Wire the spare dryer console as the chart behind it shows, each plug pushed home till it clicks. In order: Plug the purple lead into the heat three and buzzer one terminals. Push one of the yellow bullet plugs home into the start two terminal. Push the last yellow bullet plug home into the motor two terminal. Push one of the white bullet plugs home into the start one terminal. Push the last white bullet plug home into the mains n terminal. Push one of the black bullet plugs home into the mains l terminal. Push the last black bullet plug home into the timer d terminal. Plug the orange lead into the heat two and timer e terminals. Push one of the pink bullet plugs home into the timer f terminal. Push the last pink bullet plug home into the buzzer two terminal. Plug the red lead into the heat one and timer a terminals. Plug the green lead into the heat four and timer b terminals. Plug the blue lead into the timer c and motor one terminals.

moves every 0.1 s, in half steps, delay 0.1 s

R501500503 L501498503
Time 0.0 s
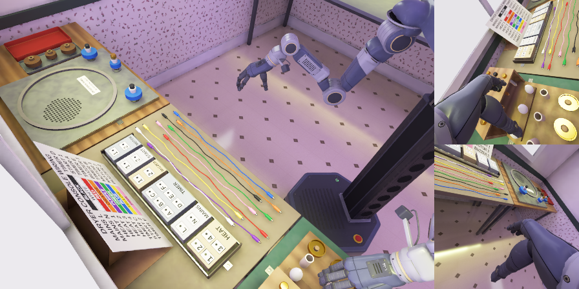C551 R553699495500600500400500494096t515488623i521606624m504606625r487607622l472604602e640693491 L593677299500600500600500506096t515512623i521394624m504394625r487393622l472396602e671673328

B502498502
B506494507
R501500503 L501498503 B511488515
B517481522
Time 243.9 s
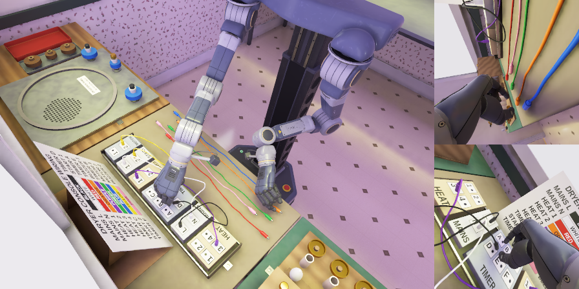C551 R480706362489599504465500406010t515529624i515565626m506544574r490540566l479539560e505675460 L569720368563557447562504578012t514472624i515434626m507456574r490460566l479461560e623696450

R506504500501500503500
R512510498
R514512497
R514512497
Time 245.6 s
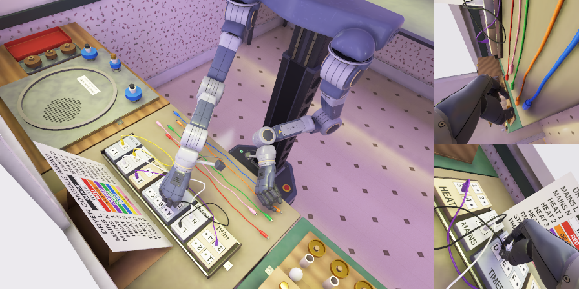C551 R484710361488599504465500406001t515534625i516557627m506544574r490540566l479539560e507675459 L569720368563557447562504578012t514472624i515434626m507456574r490460566l479461560e623696450

Ri502488495m500500497l501500497
Rt501514496i502487496m500500497r500500497
Rt501513496m500500497r500500497l501501497
Rm500500497r500500497
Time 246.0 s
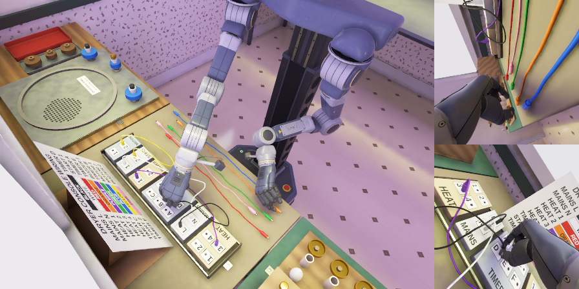C551 R483710361488599504465500406000t515535624i516556625m506544571r490540563l479539557e507675459 L569720368563557447562504578012t514472624i515434626m507456574r490460566l479461560e623696450

hold
Ri502487495m500500497r500500497l500500498
R501496503
R501492503
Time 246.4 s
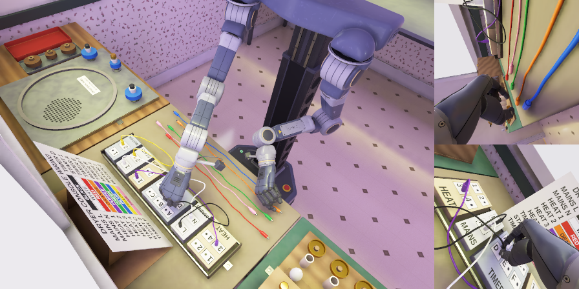C551 R483710361488599504465500406000t515535624i516556626m507544568r491540560l479540554e507675459 L569720368563557447562504578012t514472624i515434626m507456574r490460566l479461560e623696450

R499488502m500500497r499501498l500501498
R499488502
R501492503
R501496503
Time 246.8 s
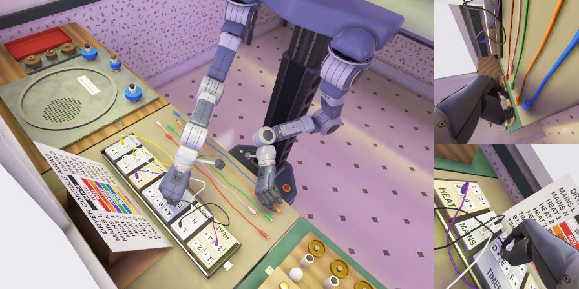C551 R483708361488599504465500406000t515535624i516556626m507544564r490541557l479540552e507675459 L569720368563557447562504578012t514472624i515434626m507456574r490460566l479461560e623696450

Rt502512496m500501499r500502499l500501499
hold
hold
R499496504499502493500t503515495i503485494
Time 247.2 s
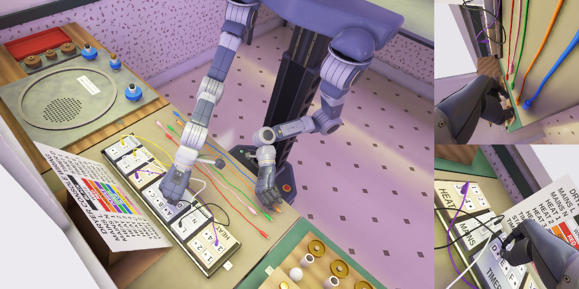C551 R484708361488599504465500406001t515535624i516556626m507545563r490542556l478542551e507675459 L569720368563557447562504578012t514472624i515434626m507456574r490460566l479461560e623696450

R499496504495506485500
R495494507490510477500t502516495
R492494510488510471500i502485494
R492492510487510469500
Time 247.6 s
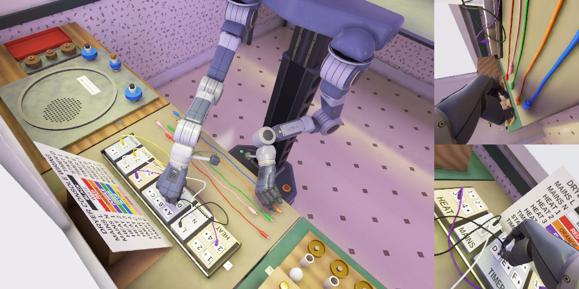C551 R483707362502600500460500408001t515535624i517556626m507545563r490542556l478542551e506676460 L569720368563558447562504578012t514472624i515434626m507456574r490460566l479461560e623696450

R494494510487512469500
R493496512485512468500
R493498512485512468500
R493502512484512470500
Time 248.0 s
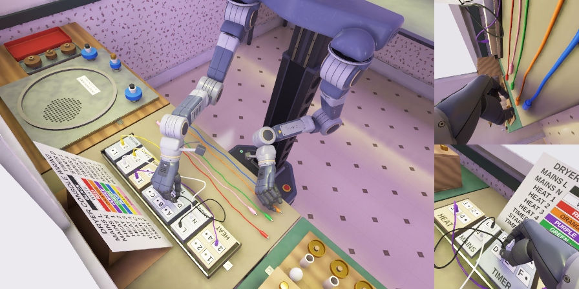C551 R482706363526596488452501412000t515535624i517556626m507545563r490542556l478542551e506678463 L569720368563558447562504578012t514472624i515434626m507456574r490460566l479461560e623696450

R494502510484512470500
R496504511484512470500
R496504509483512472500
R497502507485508479500
